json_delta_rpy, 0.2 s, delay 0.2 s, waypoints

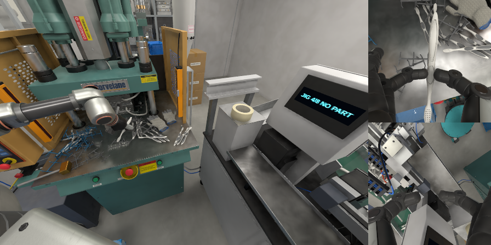R 309 -372 1360, 0 0 -100, 0 100 0, 26, tips 0 -23 129, 23 101 131, 0 21 130, -23 101 131. L 517 474 1101, 50 24 -83, 23 -96 -15, 7, tips 0 15 129, 23 -79 145, 0 -10 130, -23 -85 143. Base. Head 17 39. Camera 132 25 1550, 74 23 -63, 30 -96 0

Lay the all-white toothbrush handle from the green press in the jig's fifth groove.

{"right": {"position": {"x": 0.3, "y": -0.1, "z": -0.2}, "thumb": {"thumb_x": 0.0, "thumb_y": 0.1, "thumb_z": 0.1}, "index": {"index_x": 0.0, "index_y": 2.6, "index_z": -2.5}, "middle": {"middle_x": 0.0, "middle_y": 0.1, "middle_z": -0.2}, "ring": {"ring_x": 0.0, "ring_y": 2.6, "ring_z": -2.5}}, "left": {"position": {"x": -10.6, "y": -26.1, "z": 9.1}, "rotation": {"roll": 0.4, "pitch": -0.9, "yaw": -9.0}, "grip": 0.00, "thumb": {"thumb_x": 0.0, "thumb_y": -6.0, "thumb_z": -4.1}, "index": {"index_x": 0.0, "index_y": -0.1, "index_z": -0.1}, "middle": {"middle_x": 0.0, "middle_y": 9.7, "middle_z": -6.4}, "ring": {"ring_x": 0.0, "ring_y": -4.6, "ring_z": -3.2}}, "base": {"forward": -0.1, "left": -0.2, "turn_left": 0.0}}
